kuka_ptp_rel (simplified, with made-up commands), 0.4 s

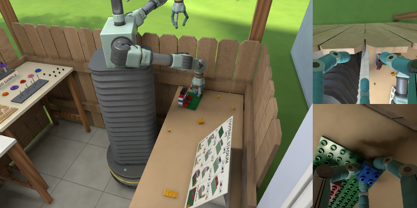R joints 74 -10 -120 51 -106 70 -109, 520 70 22, 2 -1 -100, 90 -43 2, 27, tips 0 -15 142, 24 12 146, -21 9 145. L joints 110 54 -75 116 -122 146 21, 382 271 476, -1 0 -100, 99 17 -1, 60, tips 0 38 146, 33 -19 147, -33 -19 147. Torso joints 483. Base. Camera 247 -1236 1014, -3 77 -64, 100 -1 -5

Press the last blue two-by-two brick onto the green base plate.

R: PTP_REL {A1 0.69, A2 0.46, A3 0.06, A4 1.37, A5 -0.12, A6 0.14, A7 0.70}
R: GRIP(53.4)
R: SET_thumb({thumb_x 0.0, thumb_y -19.0, thumb_z 3.3})
R: SET_index({index_x 8.2, index_y 6.7, index_z 1.3})
R: SET_middle({middle_x -10.4, middle_y 9.0, middle_z 2.3})
L: PTP_REL {A1 -0.01, A2 -0.06, A3 0.07, A4 0.09, A5 0.02, A6 0.03, A7 0.14}
L: GRIP(59.9)
